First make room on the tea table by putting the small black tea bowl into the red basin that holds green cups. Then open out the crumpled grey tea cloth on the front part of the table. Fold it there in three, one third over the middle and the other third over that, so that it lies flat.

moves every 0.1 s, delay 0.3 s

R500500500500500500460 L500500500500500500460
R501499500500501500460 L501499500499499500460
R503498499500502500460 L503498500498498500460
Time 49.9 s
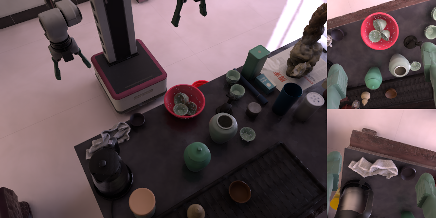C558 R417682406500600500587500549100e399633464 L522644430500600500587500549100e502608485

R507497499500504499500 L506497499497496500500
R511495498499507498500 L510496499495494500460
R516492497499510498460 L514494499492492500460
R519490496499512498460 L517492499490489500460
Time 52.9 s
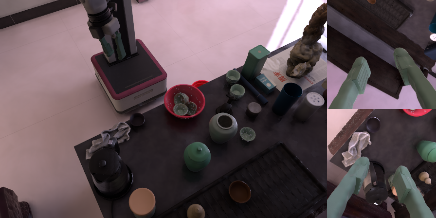C558 R461655399518598490585479451034e428626456 L556613441523570432536559573034e522624507

R500518500e500518500 L500517500e500518500
R500521500e500520500 L500521500e499521501
R500523500e500521501 L500524500e497523502
R500524500e500521501 L500524500e497522502
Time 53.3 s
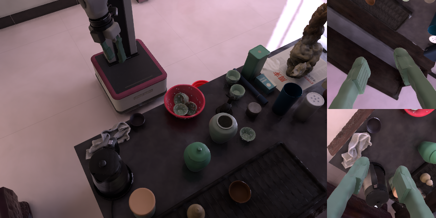C558 R461660399518598490585479451034e428630456 L556618441523570432536559573034e522629507

R500521500e500520501 L500520500e499520500
R500520501e500520500 L500520500e499520500
R500520501e500520500 L500520500e499521500
R500520500e500520500 L500520500e499521500
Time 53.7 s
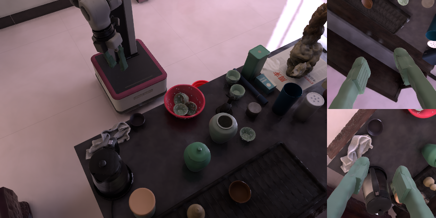C558 R461670399518598490585479451034e428639456 L556628441523570432536559573034e521639508

R500518500e500519499 L500518500e500520500
R499519500e500519500 L500519500e499520500
R499519500e500519500 L500519500e499520500
R500519500e500519500 L499519500e499520500
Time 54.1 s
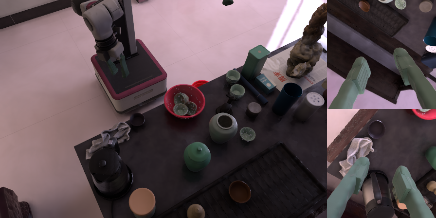C558 R461679399518598490585479451034e428648457 L556637441523570432536559573034e521648508

R500518500e501519499 L500518500e500520500
R500518500e501519499 L500518500e500520500
R500519500e500519499 L500519500e500520500
R500519500e500519500 L500519500e500520500
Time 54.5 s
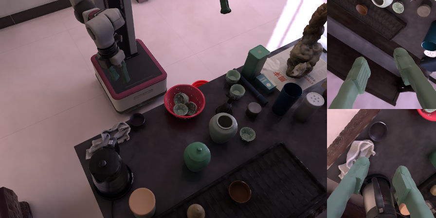C558 R461688399518598490585479451034e428657457 L556646441523570432536559573034e521656508

R500519500e500519500 L500519501e500520500
R500519500e500519500 L500519501e500520500
R500519500e500519500 L500519500e500520500
R500520500e500520500 L500520500e499520500
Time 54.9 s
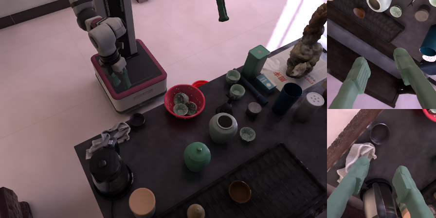C558 R461696399518598490585479451034e428665456 L556654441523570432536559573034e521665508

R500520500e500520500 L500520500e499520500
R500519500e500520500 L500519500e500520500
R500520501e500520500 L500520500e499520500
R500519500e500520500 L500519500e499520500
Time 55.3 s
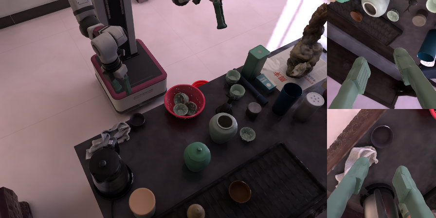C558 R461705399518598490585479451034e428674456 L556663441523570432536559573034e521673508

R500520500e500520500 L500520500e499520500
R500519500e500520500 L500518500e500520500
R500519500e500520500 L500519500e500520500
R500519500e500520500 L500519500e500520500
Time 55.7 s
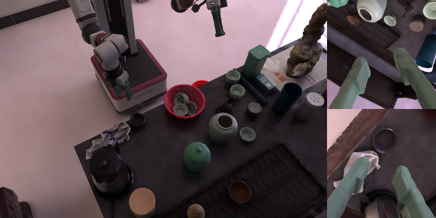C558 R461714399518598490585479451034e428683456 L556672441523570432536559573034e521682508

R500520500e500520500 L500520500e499520500
R500520500e500520500 L500520500e499520501
R500519500e500520500 L500520500e499520501
R500518500e500520500 L500518500e500520500
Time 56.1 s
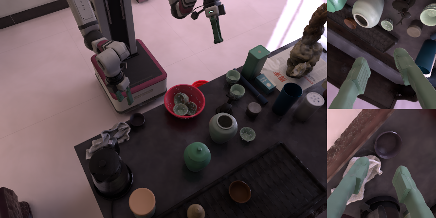C558 R461722399518598490585479451034e428692456 L556681441523570432536559573034e521691508

R500519500e500520500 L500518501e500520500
R499520500e500520500 L500519501e500520500
R499518501e500520500 L500518500e500520500
R500515500e501519499 L500515500e502518498
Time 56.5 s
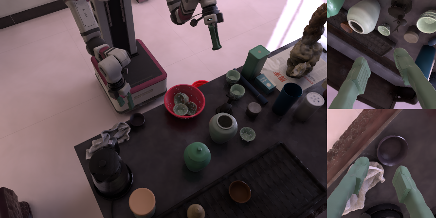C558 R461731399518598490585479451034e428700456 L556689441523570432536559573034e521700508

R501511500e501515498 L500511500e502515498
R500507500e501509499 L500507500e501509499
Re500504500 L500504500e500505500
hold
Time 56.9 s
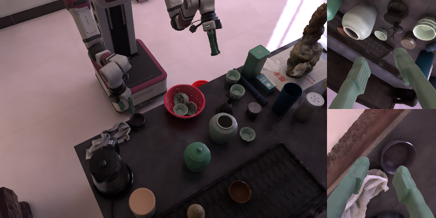C558 R461739399518598490585479451034e428709456 L556697441523570432536559573034e522708507

R500501500
hold
hold
hold
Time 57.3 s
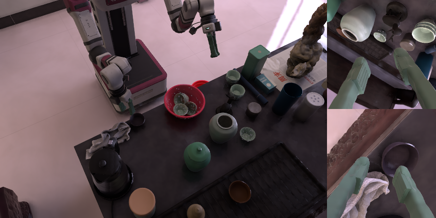C558 R461741399518598490585479451034e428712456 L556699441523570432536559573034e522710507

R501503500
R502507499
R503511498
R504515497
R505517497500500501500
R504518498
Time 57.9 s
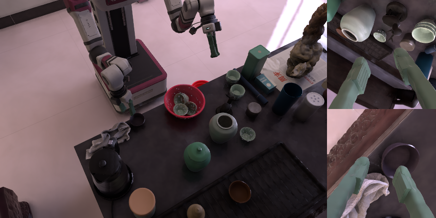C558 R461742399518598490585479451034e428712456 L556699441523570432536559573034e522710507

R504515498
R503513499
R502509499
R501505500
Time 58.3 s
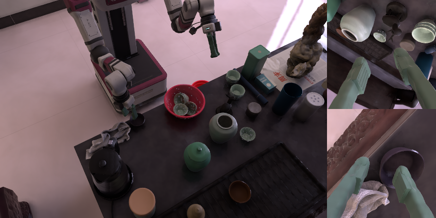C558 R463749398517598490585480451034e429712457 L556699441523570432535559573034e522710507

R500502500
hold
hold
hold
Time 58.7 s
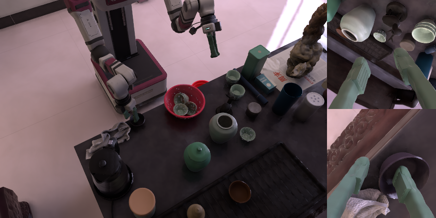C558 R464754397517598490585480451034e430712457 L556699441523570432536559573034e522710507

R500500500500500500465
hold
hold
hold
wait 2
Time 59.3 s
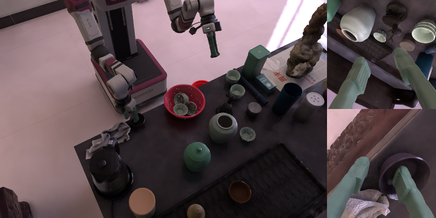C558 R464754397518598490585480451033e430712457 L556699441523570432536559573034e522710507

hold
hold
hold
hold
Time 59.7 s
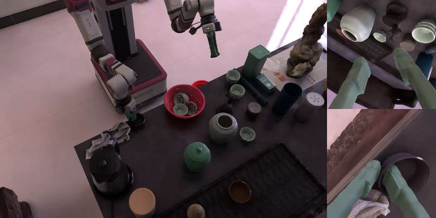C558 R464754397518598490585480451004e430712457 L556699441523570432536559573034e522710507

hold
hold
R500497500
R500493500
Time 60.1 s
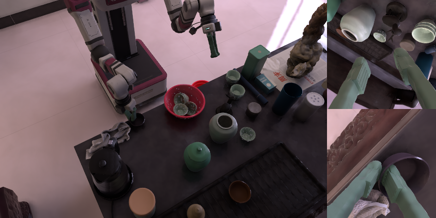C558 R464754397518598490585480451003e430712457 L556699441523570432536559573034e522710507

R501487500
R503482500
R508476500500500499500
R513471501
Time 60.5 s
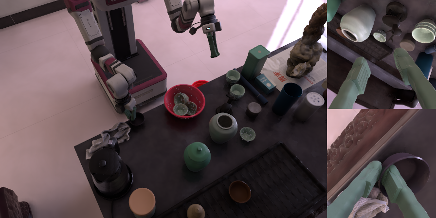C558 R464752397517598490585480451003e430712457 L556699441523570432536559573034e522710507

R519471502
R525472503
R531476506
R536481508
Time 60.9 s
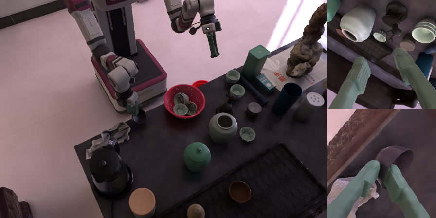C558 R468741397518598490585479451008e432709455 L556699441523570432536559573034e522710507

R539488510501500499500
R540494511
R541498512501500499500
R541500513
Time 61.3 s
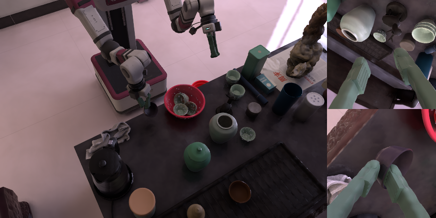C558 R483731400518598490585479451008e443702454 L556699441523570432535559573034e522710507

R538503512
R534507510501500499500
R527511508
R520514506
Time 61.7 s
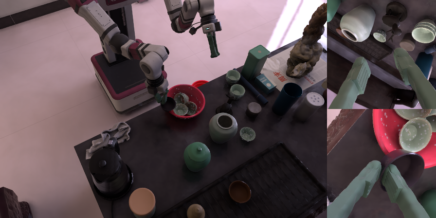C558 R501731405518598492585480451004e454695456 L556699441523570432535559573034e522710507

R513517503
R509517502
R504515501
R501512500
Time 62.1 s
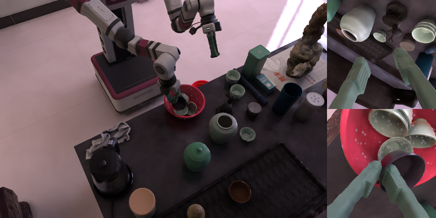C558 R512736408519598493585480451003e460688457 L556699441523570432535559573034e522710507

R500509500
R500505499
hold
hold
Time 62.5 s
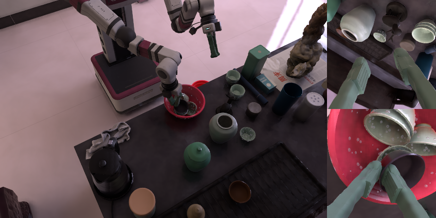C558 R513743408519598493585480451003e461687457 L556699441523570432536559573034e522710507

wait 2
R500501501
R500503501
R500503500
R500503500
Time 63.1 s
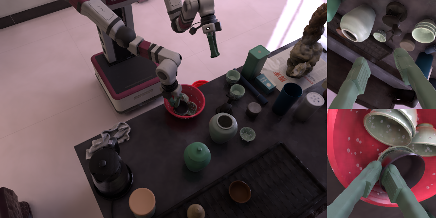C558 R513743408519598493585480451003e461687457 L556699441523570432536559573034e522710507

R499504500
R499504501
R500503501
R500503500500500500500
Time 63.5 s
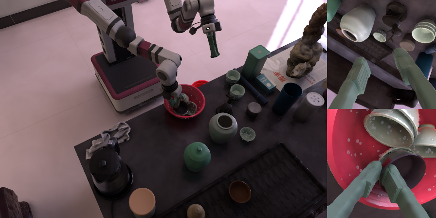C558 R513745408519598493585480451003e461686457 L556699441523570432536559573034e522710507

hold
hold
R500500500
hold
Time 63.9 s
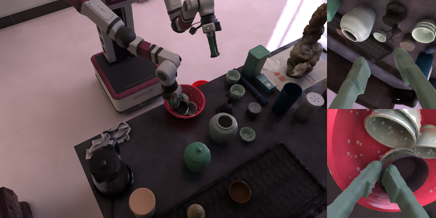C558 R513746408520598492584479451003e461687457 L556699441523570432536559573034e522710507

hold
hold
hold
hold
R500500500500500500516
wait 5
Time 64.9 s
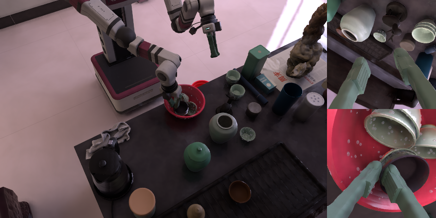C558 R513746408520598492584479451003e461687457 L556699441523570432536559573034e522710507

hold
hold
hold
hold
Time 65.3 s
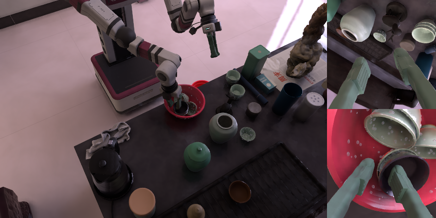C558 R513746408520598492585479451022e461687457 L556699441523570432536559573034e522710507

R499497501
R498494501500500499500
R497489501501500499500
R496483501502499499500
R493478499501498499500
R488476495500498500500
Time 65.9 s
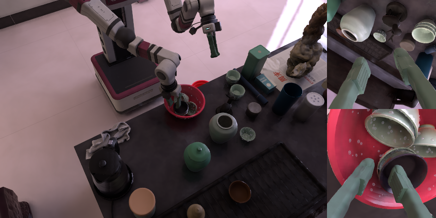C558 R513744409521598493584478451022e461688458 L556699441523570432536559573034e522710507

R481477489498496502500
R476478484497494503500
R469481477495493505500
R465485472494491507500
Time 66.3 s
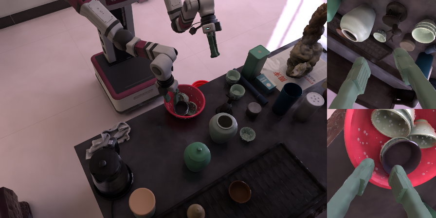C558 R509734407522597494586478453022e459690457 L556699441523570432536559573034e522710507

R462489470494490508500
R461491469495489507500
R459495469497489507500
R459497469498489507500
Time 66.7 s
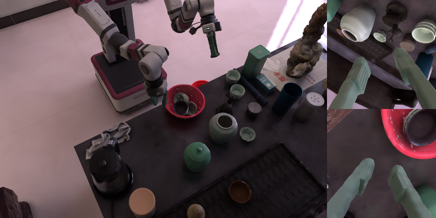C558 R495726397515598488592482466022e454691452 L556699441523570432536559573034e522710507

R460498469498488507500
R462499471498489507500
R468499475498491506500
R474499480499493504500
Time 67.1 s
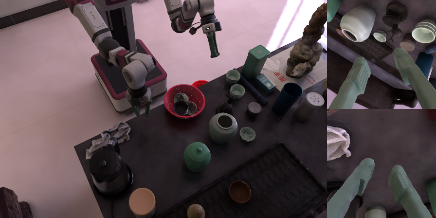C558 R476724383507599486598491483022e445690443 L556699441523570432536559573034e522710507

R482500486499495503500
R489500492499497502500
R495499497
hold
